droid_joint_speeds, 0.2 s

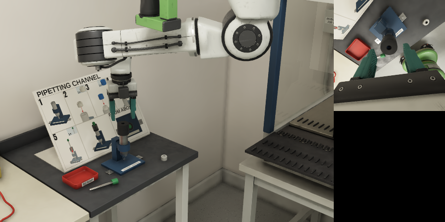R joints -43 83 107 82 -85 -72 165, 840 3 197, 0 0 -100, -43 -90 0, 58. Torso joints 580. Base. Camera -357 832 840, 70 -60 -40, -65 -76 0

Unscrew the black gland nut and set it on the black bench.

[0.04, -0.18, 0.07, -0.15, 0.13, 0.11, 0.05, 0.47, 0.000, 0.000, 0.000, 0.00]
